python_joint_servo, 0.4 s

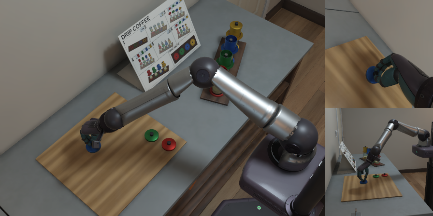R joints -11 72 37 62 -80 31 60, 689 337 937, 1 0 -100, 95 30 1, 6, tips 15 35 124, 24 59 126, 6 52 124, -10 40 59, -21 40 53. Torso joints 804. Base. Camera -11 747 2180, 39 -46 -80, -76 -65 0
arm.servo_j([-0.185, 1.250, 0.643, 1.087, -1.401, 0.540, 1.050])
arm.gripper.move(0.006)
arm.move_thumb(0.015, 0.035, 0.124)
arm.move_index(0.024, 0.059, 0.126)
arm.move_middle(0.006, 0.052, 0.124)
arm.move_ring(-0.010, 0.040, 0.059)
arm.move_little(-0.021, 0.040, 0.053)
torso.move(0.804)
base.move(0.000, 0.000, 0.000)

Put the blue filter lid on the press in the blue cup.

arm.servo_j([-0.006, 1.038, 0.569, 1.403, -1.478, 0.475, 1.275])
arm.gripper.move(0.000)
arm.move_thumb(0.018, 0.045, 0.121)
arm.move_index(0.022, 0.050, 0.123)
arm.move_middle(0.006, 0.051, 0.124)
arm.move_ring(-0.010, 0.042, 0.057)
arm.move_little(-0.021, 0.041, 0.052)
